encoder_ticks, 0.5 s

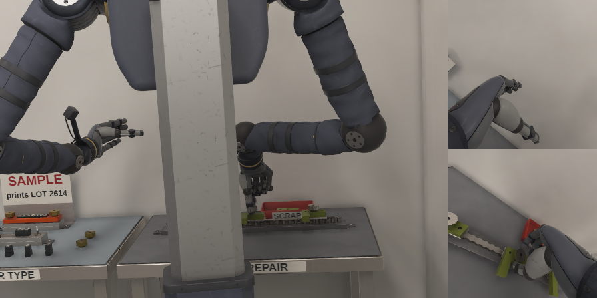R joints 4 25 -48 105 -16 -73 70, 413 -132 62, 0 -1 -100, 97 -25 0, 19, tips 15 23 124, 15 70 126, 7 44 69, -10 40 62, -21 40 56. L joints -16 37 -20 106 16 20 98, 456 158 278, 39 -92 6, -91 -40 -11, 96, tips 15 12 123, 21 -106 124, 4 -106 125, -13 -107 122, -28 -104 102. Torso joints 930. Camera -1419 22 527, 98 -5 -17, -6 -100 -6
2088,2329,1502,3238,1871,1212,2840,19,15,23,124,15,70,126,7,44,69,-10,40,62,-21,40,56,1867,2466,1823,3253,2227,2275,3165,96,15,12,123,21,-106,124,4,-106,125,-13,-107,122,-28,-104,102,930

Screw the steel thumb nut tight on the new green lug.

2338,2572,1244,3207,2380,1654,2264,19,15,23,124,15,71,126,6,44,73,-10,40,65,-21,40,58,1867,2466,1823,3252,2227,2275,3164,96,15,12,123,21,-106,124,4,-106,125,-13,-107,122,-28,-104,102,931
